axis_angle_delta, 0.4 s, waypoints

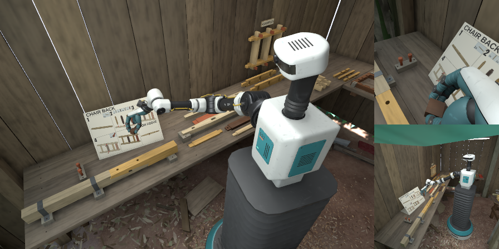R 532 -476 257, 31 38 -87, 76 -65 -1, 20, tips 14 30 124, 23 65 125, 6 65 125, -10 43 55, -22 42 51. Base. Camera 442 436 1019, -17 -74 -65, -96 27 -6

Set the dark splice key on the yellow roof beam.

position: -0.2 -0.2 0.0; rotation: -0.09 -0.38 -0.92 0.1; gripper: 0.5; thumb: 0.3 2.2 -0.8; index: -0.1 -1.2 -0.4; middle: -0.1 -1.1 -0.5; ring: 0.0 0.0 0.0; little: 0.0 0.0 0.0
base: 2.5 5.8 6.1
